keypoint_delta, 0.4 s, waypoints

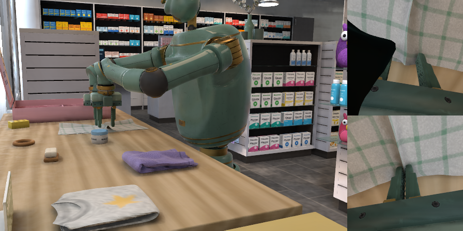R -316 252 1436, 2 100 -8, -93 -1 -38, 4. L -260 236 1319, -3 100 7, 93 0 37, 40. Base. Camera 267, 0 15 99, 100 -1 0

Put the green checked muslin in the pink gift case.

R500501500505499502497499499 L500481500504500501496500498 B500500500
